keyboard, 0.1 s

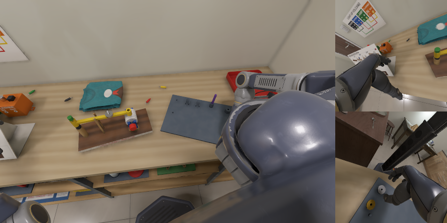R 304 598 327, 0 100 0, -20 0 -98, 48, tips 15 15 124, 24 78 125, 6 79 125, -10 40 66, -21 39 59. L -526 416 215, 0 100 0, 57 0 -82, 96, tips 15 12 123, 21 -106 124, 4 -106 125, -13 -107 122, -28 -104 102. Base. Camera 675, 0 80 60, 100 0 0

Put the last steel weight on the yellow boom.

R> f6
